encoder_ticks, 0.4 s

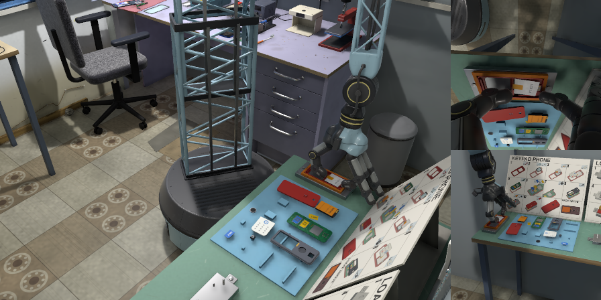R joints -29 73 -10 98 -24 7 14, 670 162 27, 14 -17 -97, 82 58 2, 47, tips 0 -36 157, 30 123 159, 0 34 160, -30 121 160. Torso joints 789. Camera 1421 -356 798, -77 20 -61, 26 97 0
1723,2874,1932,3167,1772,2126,2213,47,0,-36,157,30,123,159,0,34,160,-30,121,160,789

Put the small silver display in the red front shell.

1724,2863,1934,3174,1772,2130,2211,47,0,-36,157,30,126,156,0,34,160,-30,125,156,789
